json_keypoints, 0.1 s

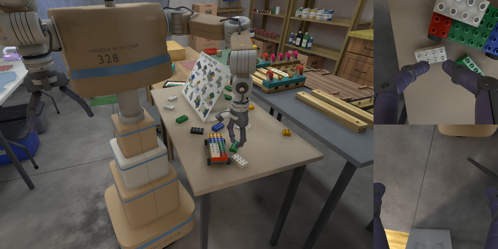R 319 -261 306, 0 0 -100, 0 100 0, 126, tips 0 -74 146, 0 74 147. L 467 266 105, 0 0 -100, -99 16 0, 15, tips 0 16 146, 0 -16 147. Base. Camera 934 -205 604, -73 41 -54, 50 86 -3
{"right": {"points": [319.1, -260.7, 426.2, 319.0, -333.7, 306.2, 319.0, -187.6, 306.3], "thumb": [0.0, -74.4, 146.1], "index": [0.0, 73.7, 146.7]}, "left": {"points": [467.1, 266.4, 225.4, 449.6, 269.1, 105.4, 484.4, 263.4, 105.4], "thumb": [0.0, 16.2, 145.9], "index": [0.0, -15.7, 146.7]}, "base": [0.0, 0.0, 0.000]}

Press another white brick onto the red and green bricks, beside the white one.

{"right": {"points": [319.0, -260.9, 426.2, 318.8, -333.8, 306.2, 318.9, -187.7, 306.3], "index": [0.0, 73.6, 146.8]}, "left": {"points": [474.4, 276.4, 216.0, 456.4, 278.0, 96.0, 492.0, 274.7, 95.9], "thumb": [0.0, 16.6, 146.1], "index": [0.0, -16.3, 146.9]}}
